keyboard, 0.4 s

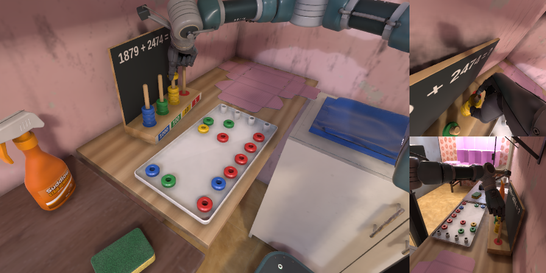R -81 317 670, -23 97 3, 15 0 99, 18, tips 14 24 124, 15 69 126, 7 45 65, -10 43 57, -22 41 52. Camera 457, 4 65 76, 100 -6 0

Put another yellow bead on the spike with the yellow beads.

> d1 f25 s1 i1 j7 x15 thumb 0 -1 0 index 0 1 0 middle 0 -1 2 ring 0 0 1 little 1 0 1
